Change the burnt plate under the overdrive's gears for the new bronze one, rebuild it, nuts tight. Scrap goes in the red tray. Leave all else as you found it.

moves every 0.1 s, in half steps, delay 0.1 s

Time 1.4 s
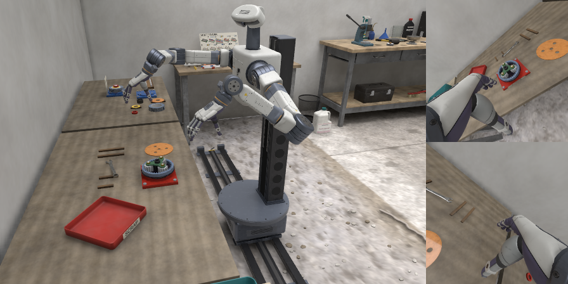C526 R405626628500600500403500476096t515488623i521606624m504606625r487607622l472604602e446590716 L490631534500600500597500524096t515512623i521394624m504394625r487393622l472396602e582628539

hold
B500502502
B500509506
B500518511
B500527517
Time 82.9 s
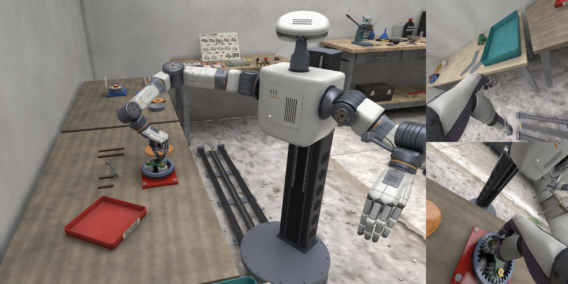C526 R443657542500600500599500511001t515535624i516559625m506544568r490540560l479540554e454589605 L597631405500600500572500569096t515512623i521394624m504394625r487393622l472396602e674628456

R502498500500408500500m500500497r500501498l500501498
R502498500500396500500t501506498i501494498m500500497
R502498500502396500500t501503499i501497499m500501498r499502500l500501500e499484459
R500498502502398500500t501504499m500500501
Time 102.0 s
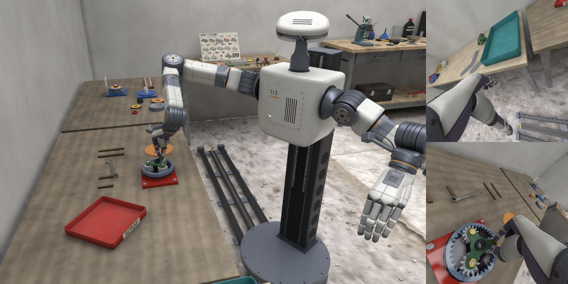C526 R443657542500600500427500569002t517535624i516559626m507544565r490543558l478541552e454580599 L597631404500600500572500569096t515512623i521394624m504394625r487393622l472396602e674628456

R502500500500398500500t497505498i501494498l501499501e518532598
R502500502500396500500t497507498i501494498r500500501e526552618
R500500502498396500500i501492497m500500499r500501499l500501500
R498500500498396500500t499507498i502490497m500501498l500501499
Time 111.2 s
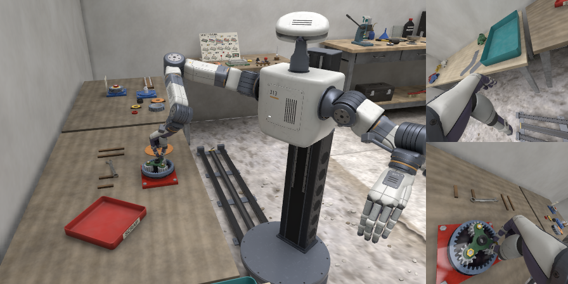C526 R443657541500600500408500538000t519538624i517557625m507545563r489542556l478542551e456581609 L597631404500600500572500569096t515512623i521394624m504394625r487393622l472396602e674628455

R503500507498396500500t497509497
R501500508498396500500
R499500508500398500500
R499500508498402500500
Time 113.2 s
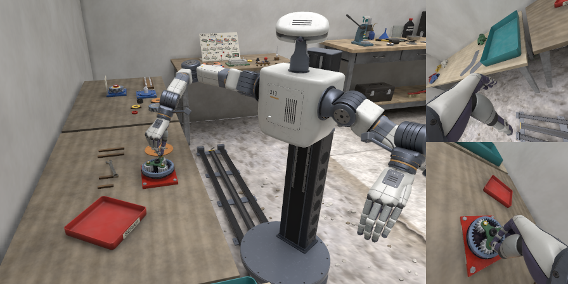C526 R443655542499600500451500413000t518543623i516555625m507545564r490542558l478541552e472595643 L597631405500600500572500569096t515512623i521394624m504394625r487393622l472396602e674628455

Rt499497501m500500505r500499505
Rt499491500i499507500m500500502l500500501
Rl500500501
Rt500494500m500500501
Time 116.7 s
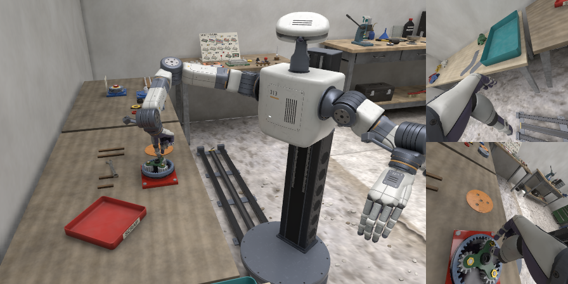C526 R444655541500600500539500592007t515531625i515563625m506543575r490540566l479539559e453582591 L597631405500600500572500569096t515512623i521394624m504394625r487393622l472396602e674628455

R500512502500614500500
R500512500500592500500
R500508500498558500500
R500504500498528500500
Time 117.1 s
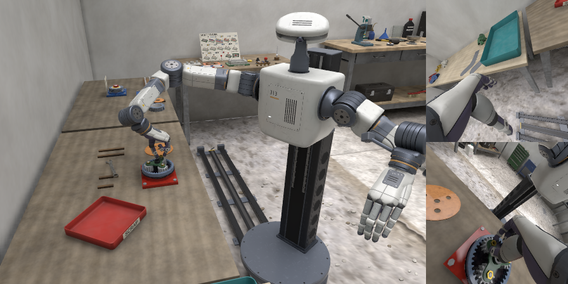C526 R444657541500600501592500539007t515531625i515563625m506543575r490540566l479539559e453586597 L597631405500600500572500569096t515512623i521394624m504394625r487393622l472396602e674628455

hold
hold
Rt500506500i500495500
hold
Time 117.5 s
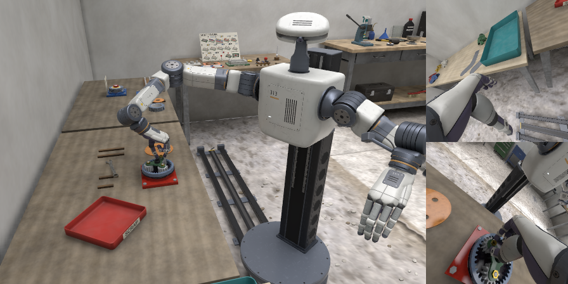C526 R444657541500600500596500527007t515531625i515562625m506543575r490540566l479539559e453587600 L597631404500600500572500569096t515512623i521394624m504394625r487393622l472396602e674628455

Rt500506500i501495500
Rt501504498i501496498m500500499r500500499
Rt501508497i501492497m500500497r500500497l500501498
Rt501510496i501491496l501500497
Ri501490497m500500497r500500497l501501497
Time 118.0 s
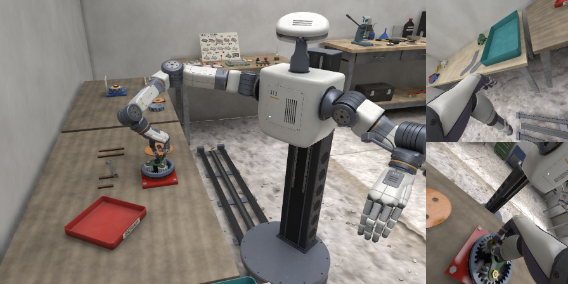C526 R444657541500600500596500528003t515534624i516560625m506544573r490540565l479539559e453587600 L597631404500600500572500569096t515512623i521394624m504394625r487393622l472396602e674628455

Rm500500497r500500497l501501498
Rt502509497m500500497r500500497l501500498
Rt502508498i501491497m500500497r500500497l500500498
R500500500500498500500t503509498i502490497m500500497r500500497l500500498
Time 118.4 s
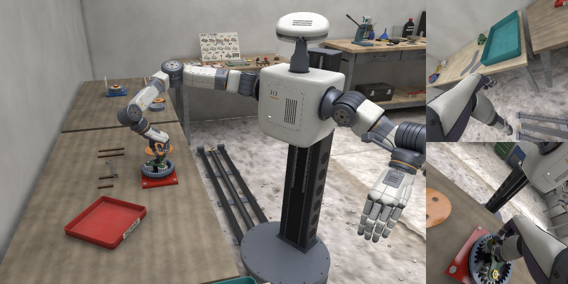C526 R444658541500600500596500528001t514535624i516559625m506544570r490540561l479540555e453587600 L597631404500600500572500569096t515512623i521394624m504394625r487393622l472396602e674628455

R502500502500480500500m500500497l500500498
R502498502500458500500m500500497r500501497l500501498
R502498502502432500500t502508498i501492498m500500497l500501498
R500500502502410500500t501507498i500494498
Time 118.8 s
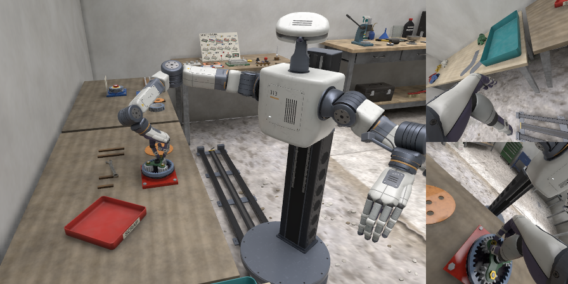C526 R444657541500600500592500540002t515534624i516559625m507544566r490540558l478540553e453587598 L597631405500600500572500569096t515512623i521394624m504394625r487393622l472396602e674628455

R500500500500400500500t501506498i500496498m500501499r500502500
R500498500500396500500t500505499i501497499m500500501r500501501l501500501e501482472
R500498502500396500500t498504499m500500502r500501502l501500502
R500498502500396500500m500499503r500500502
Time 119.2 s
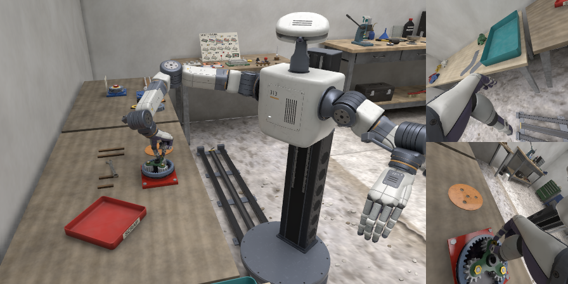C526 R444657542500600500549500587002t518535624i516559625m507545564r490542557l478541552e453585591 L597631404500600500572500569096t515512623i521394624m504394625r487393622l472396602e674628455

R502500500500396500500t497505498i501494498m500500502
R502500500500396500500t497506498e504484515
R502500500500396500500t497507498i501493498m500501499r500500499
R500498500500396500500t499508498m500501498r500501498l500500499
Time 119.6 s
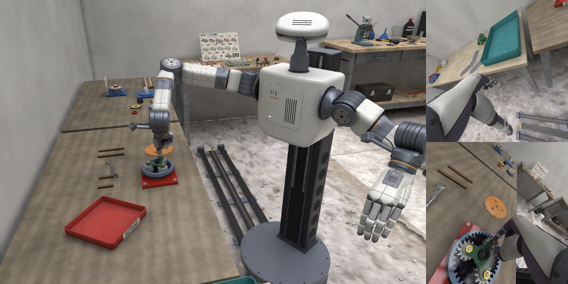C526 R443657542500600500480500598002t517535624i516559625m507544567r490542559l479541554e453582592 L597631404500600500572500569096t515512623i521394624m504394625r487393622l472396602e674628455

R500500500500396500500t499507498m500500497l500500498
R500500500500398500500t497503499i500495499m500500499l500500499e511490565
R502500500500398500500t496504498m500500501r500499501l500500501e514506586
R502500502500398500500t496505498i500495498l500500501e519530603
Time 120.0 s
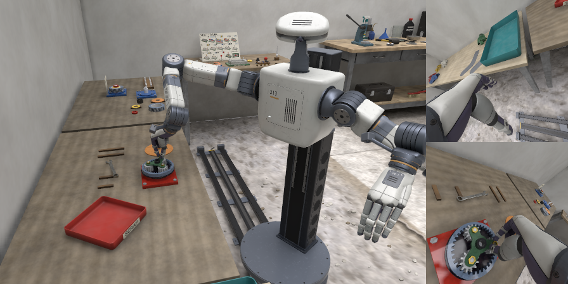C526 R443657541500600500421500561001t518535624i516558625m507545565r490543557l479541552e455580602 L597631404500600500572500569096t515512623i521394624m504394625r487393622l472396602e674628455

R501500504500396500500t496506498i501493498m499500500r499500500e527550616
R499500504500394500500t498507498i501492497m500500499r499501499l500500499
R498500502498396500500t499508498i501491497m500500498r500501498
R500502500498398500500t499509497m500500498l500501498
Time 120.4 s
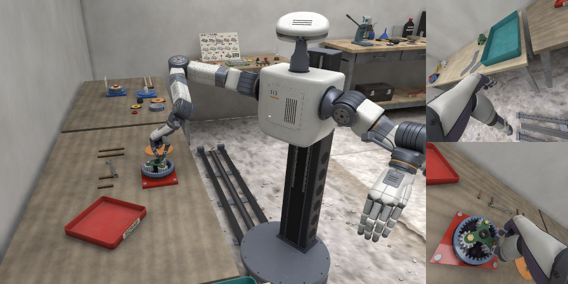C526 R443657542500600501400500494002t516535624i516559625m506545565r490542558l478541553e460587623 L597631405500600500572500569096t515512623i521394624m504394625r487393622l472396602e674628455

R500500502498402500500t497509497
R497500504498404500500
R495500503498420500500
R495500503498436500500
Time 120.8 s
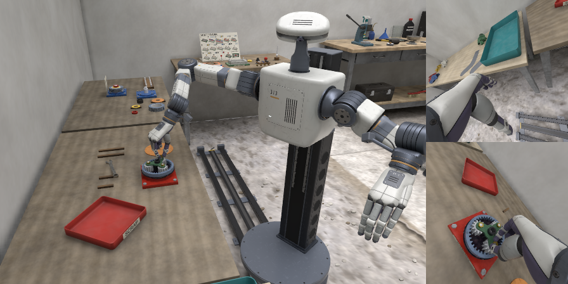C526 R444657541500600501426500432000t518537624i516558625m506545563r490543557l478542551e469593639 L597631404500600500572500569096t515512623i521394624m504394625r487393622l472396602e674628455

R493500503498462500500t495507498i502491497r499501499
R493500505498484498500
hold
R491500505t494507497i500494498
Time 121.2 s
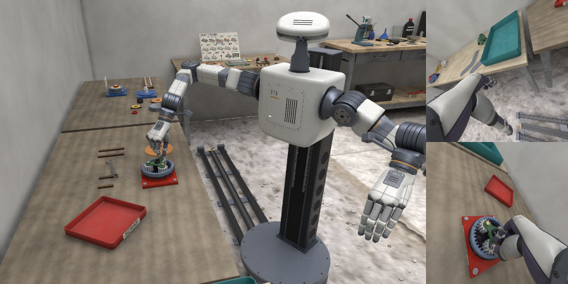C526 R444657541499600500451500413000t518537624i517556624m506545563r490543556l478542551e471594643 L597631404500600500572500569096t515512623i521394624m504394625r487393622l472396602e674628455

R491498503t495504498i500497499
R493496503m500500501r500499501l501499501
R495498503t501503500i500498500m500500502r500499502l501499502
R498494502t502504499i500497499m500500501r500499501
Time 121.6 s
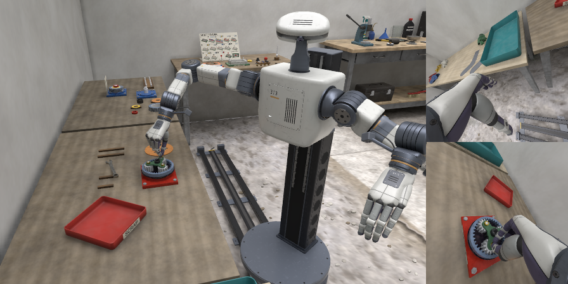C526 R444656541499600500451500413000t514540622i517554624m506545563r489543556l478542551e471594643 L597631405500600500572500569096t515512623i521394624m504394625r487393622l472396602e674628455

R498492502t502501500i500499500l501500500
R500494500500500500500t501501500
Rt500496502i499503502m500499506r500498505l501499504
Rt500499501i499501501m500499509r500498508l500498507
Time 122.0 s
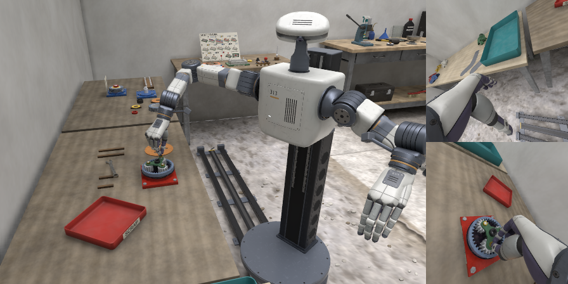C526 R443654542500600500451500413000t515541623i517554624m506545564r490542557l479541552e472595643 L597631405500600500572500569096t515512623i521394624m504394625r487393622l472396602e674628455

Rt500497501i499503501m500499509r500499508l500498507
Ri500501500m500500502r500500502l500500502
Rt500493501i499507500m500500502r500500501l500500501
Rt500493500
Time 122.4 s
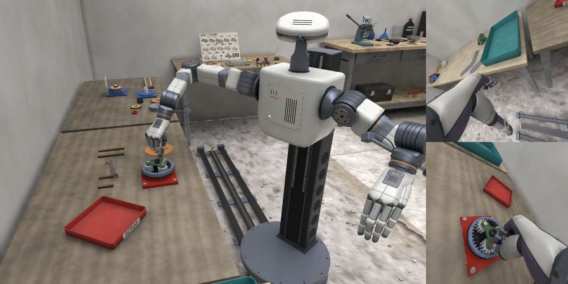C526 R443654542500600500451500413000t515538624i516556625m506543573r490540565l478539559e472594643 L597631405500600500572500569096t515512623i521394624m504394625r487393622l472396602e674628455

Rr500500501
hold
Rt500499500
hold
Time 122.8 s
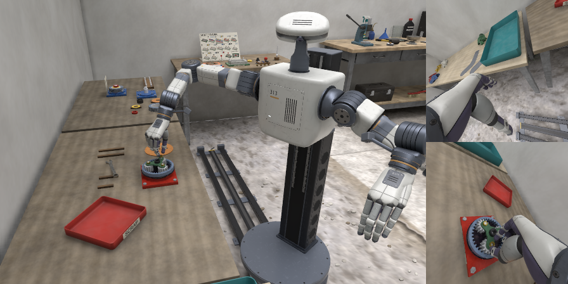C526 R443654542500600500451500413007t515531624i515562625m506543575r490540566l478539559e472594643 L597631405500600500572500569096t515512623i521394624m504394625r487393622l472396602e674628455

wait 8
R500496500500524500500
R500494500500550500500
R500494500500576500500
R500494500500592500500e465490455
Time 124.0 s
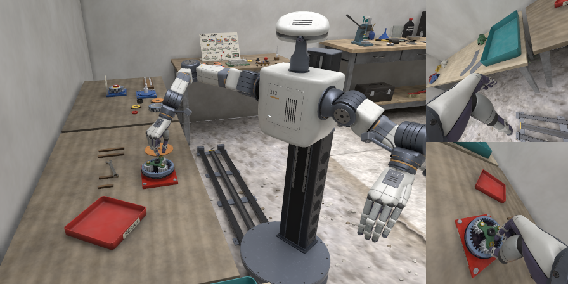C526 R444654542500600500433500426007t515531624i515562625m506543575r490540566l478539559e471594642 L597631405500600500572500569096t515512623i521394624m504394625r487393622l472396602e674628455

R500496500500606500500
R500500498500616500500
R500502498502624500500
R500504498502628500500e446476367
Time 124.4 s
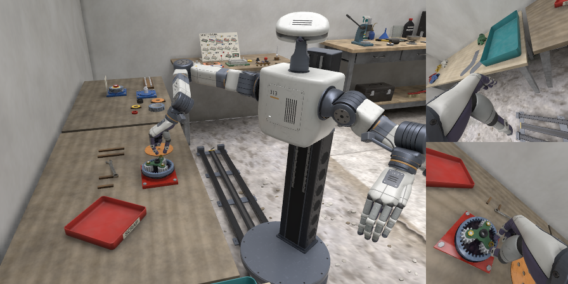C526 R444653542500600499401500489007t515531624i515562625m506543575r490540566l478539559e463591630 L597631405500600500572500569096t515512623i521394624m504394625r487393622l472396602e674628455

R500504498502628500500
R502504498502628500500e472470380
R502504500502630498500e484456390
R500502500502630498500e494448406
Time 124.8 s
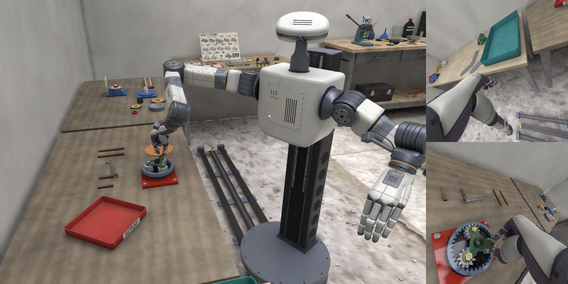C526 R444654542500600499427501569007t515531624i515562625m506543575r490540566l478539559e454588606 L597631405500600500572500569096t515512623i521394624m504394625r487393622l472396602e674628455

R500500500502630498500
R500502500502630500500e498500455
R500504500500626498500
R498504500500628500500
